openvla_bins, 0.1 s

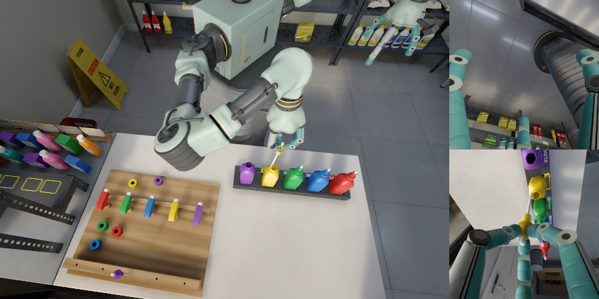R 162 -14 628, 10 63 77, 76 -55 35, 10, tips 0 -13 145, 11 6 145, -11 7 145. L 500 -324 700, 1 48 88, -69 64 -34, 142, tips 0 82 147, 71 -41 147, -71 -41 147. Base. Camera 879, -1 -48 -88

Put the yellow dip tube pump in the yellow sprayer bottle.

128 128 128 128 128 128 0 128 128 128 128 128 128 128 128 128 128 128 128 128 128 128 255 128 128 128 128 128 128 128 128 128 128 128 128
